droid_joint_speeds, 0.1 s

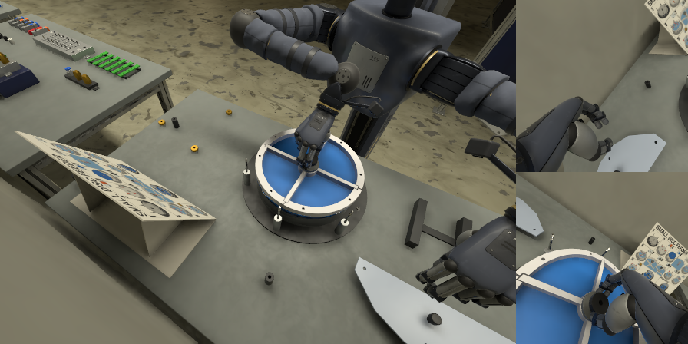R joints 100 5 -93 114 62 -89 100, 419 101 131, -1 1 -100, 98 18 -1, 32, tips 17 24 124, 24 71 125, 7 71 125, -10 42 56, -22 42 51. L joints 117 81 -97 100 85 -74 20, 521 450 242, 0 0 -100, -100 -1 0, 24, tips 15 -27 125, 24 -66 126, 6 -66 125, -10 -40 66, -22 -39 60. Torso joints 604. Base. Camera 812 346 641, -38 -47 -80, -79 61 1

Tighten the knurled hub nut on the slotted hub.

[-0.14, -0.61, 0.10, -0.75, 0.50, -1.15, 1.57, 0.82, -0.017, -0.071, 0.020, 0.002, 0.042, 0.007, 0.002, 0.041, 0.011, 0.000, 0.000, 0.000, 0.000, 0.000, 0.000, -0.01, -0.02, -0.01, -0.01, 0.00, 0.01, 0.00, 0.75, 0.000, 0.000, 0.000, 0.000, 0.000, 0.000, 0.000, 0.000, 0.000, 0.000, 0.000, 0.000, 0.000, 0.000, 0.000, 0.001, 0.000, 0.000, 0.00]
